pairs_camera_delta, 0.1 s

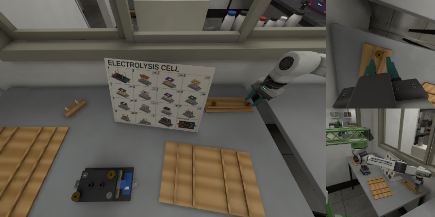R 461 -39 577, -1 53 85, 44 76 -47, 32. Base. Camera 528, 0 -52 -85

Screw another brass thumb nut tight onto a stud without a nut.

position x=+10 y=-6 z=+6 rotation rx=+0.2 ry=-0.7 rz=-1.6
